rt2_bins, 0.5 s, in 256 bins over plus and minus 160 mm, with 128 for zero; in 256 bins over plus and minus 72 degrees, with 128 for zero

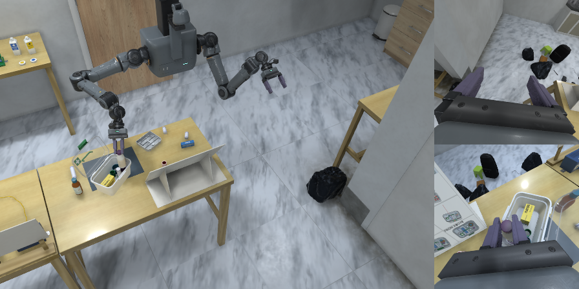R 556 -518 997, 72 -27 -64, -35 -94 0, 24. L 572 442 1120, 86 8 -50, 9 -100 0, 94. Base. Camera 1891 -653 2465, -59 32 -74, 44 90 3

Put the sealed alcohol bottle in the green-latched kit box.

0 128 128 103 128 128 128 201 128 128 128 128 128 128 0 128 128 128
